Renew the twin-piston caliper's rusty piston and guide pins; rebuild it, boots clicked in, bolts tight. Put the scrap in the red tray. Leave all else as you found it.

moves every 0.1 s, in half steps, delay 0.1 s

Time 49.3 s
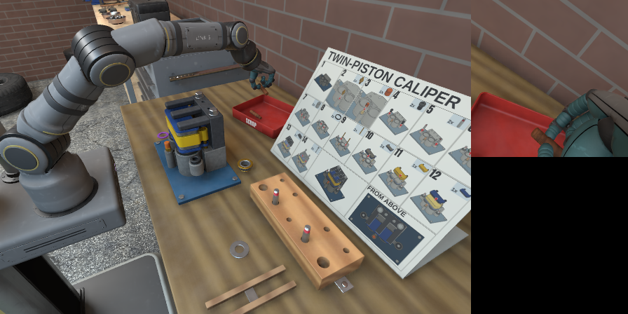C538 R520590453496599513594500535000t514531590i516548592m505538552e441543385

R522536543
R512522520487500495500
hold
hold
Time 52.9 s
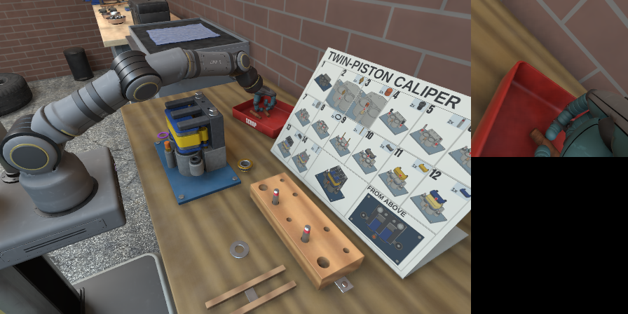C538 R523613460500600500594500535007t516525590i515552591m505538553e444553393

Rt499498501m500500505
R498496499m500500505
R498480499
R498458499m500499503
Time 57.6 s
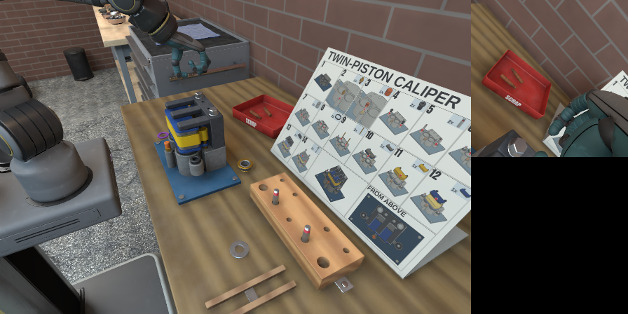C538 R473560407500600500590500543012t515522591i514557591m505537562e373507384

Re508436493
Re511436492
Re514436491
Re515436492
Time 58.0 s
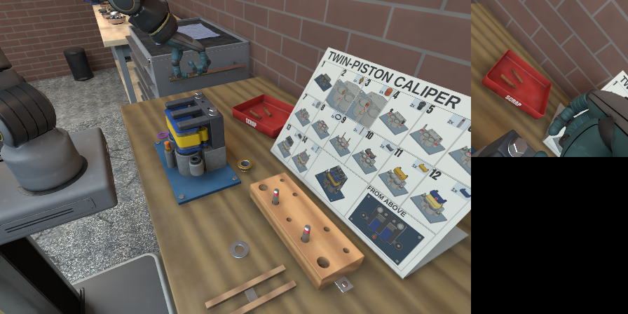C538 R473560407500600500590500543012t515522591i514557591m505537562e375497383

Re516440490
Re516446490
R501498498e515454492
Re513462493
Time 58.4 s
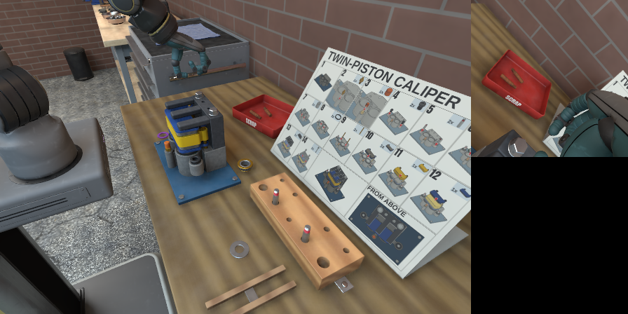C538 R473560407500600500590500543012t515522591i514557591m505537562e377488382

hold
Re506482497
hold
hold
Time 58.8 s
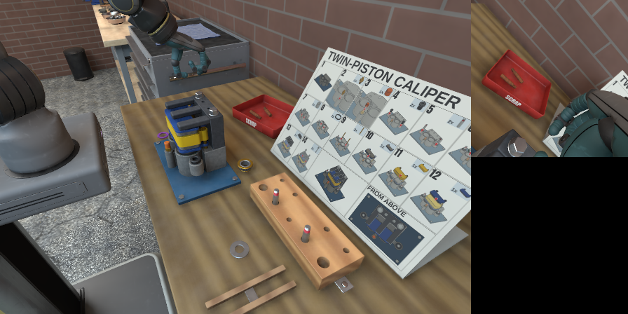C538 R473560407500600500590500543012t515522591i514557591m505537562e378485381

hold
hold
R504498497500490500500
R504498493500478500500
R507500488500466500500
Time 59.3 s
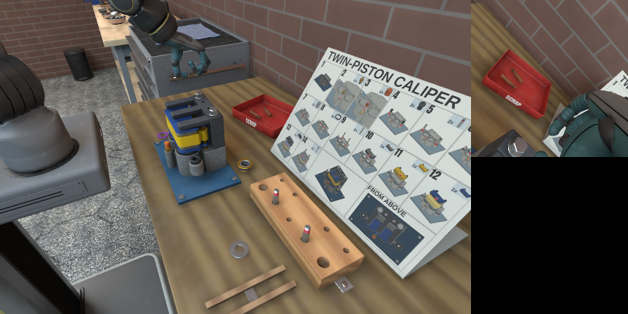C538 R473560407500600500589500545012t515522591i514557591m505537562e379484380

R508500484500456500500
R508500481500452500500
R510500481500448500500
R508498480500448500500
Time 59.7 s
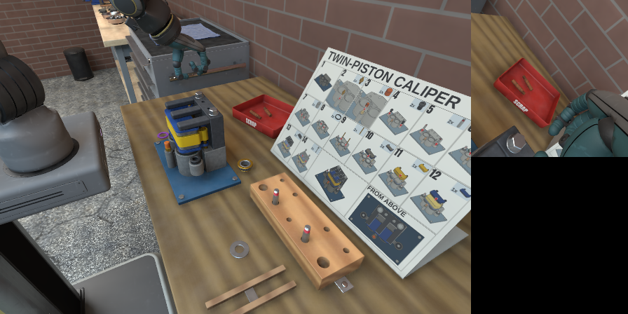C538 R474560405500600500578500563012t515522591i514557591m505537562e384483376

R511500479502448501500
R513500475502448501500
R520500470502450501500
R533500459500460500500
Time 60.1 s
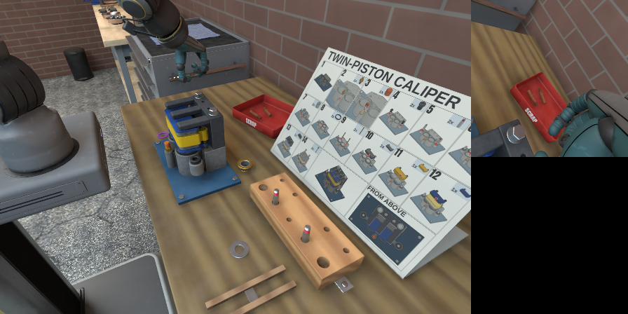C538 R475560401500600500558500582012t515522591i514557591m505537562e392483372

R549500446500474500500
R565502437500498500500
R577502432500520500500
R578504433500534500500
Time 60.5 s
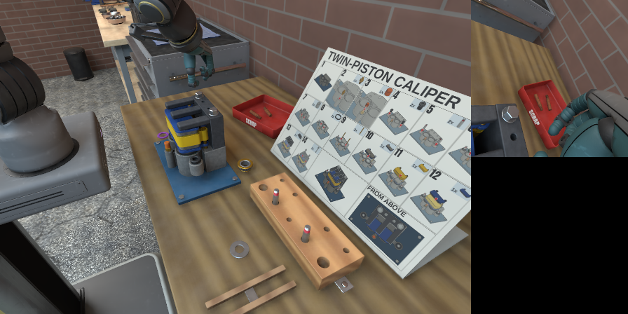C538 R482560394500600500547500588012t515522591i514557591m505537562e401484368

R576506438500540500500
R577512439500542500500
R578516442498546499500
R571518465499546497500
